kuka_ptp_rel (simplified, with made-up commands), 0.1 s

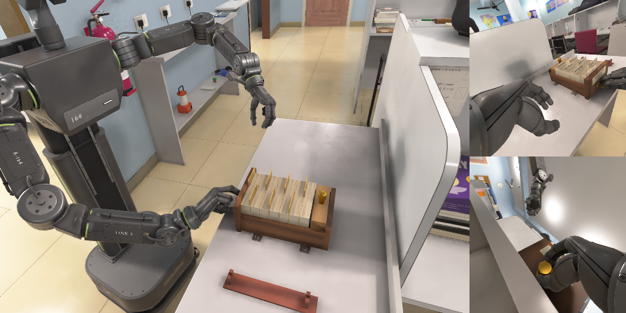R joints 50 22 -82 61 46 40 -9, 635 12 29, 75 57 -33, 0 50 87, 21, tips 12 22 104, 19 55 105, 6 57 105, -8 34 50, -18 33 45. L joints 105 63 -116 97 100 -28 27, 584 248 140, 2 -43 -90, -99 15 -9, 28, tips 12 -19 104, 20 -59 105, 5 -59 106, -8 -34 55, -17 -32 50. Torso joints 707. Base. Camera 962 -443 598, -46 66 -59, 85 52 -8

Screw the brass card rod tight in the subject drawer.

R: PTP_REL {A1 1.00, A2 1.85, A3 -0.13, A4 3.70, A5 -1.11, A6 -5.41, A7 -4.01}
R: GRIP(24.2)
R: SET_thumb({thumb_x 0.1, thumb_y -1.2, thumb_z 0.1})
R: SET_middle({middle_x 0.0, middle_y 1.1, middle_z 0.6})
L: PTP_REL {A1 0.02, A2 0.01, A3 -0.01, A4 0.04, A5 -0.05, A6 0.00, A7 0.05}
L: GRIP(27.6)
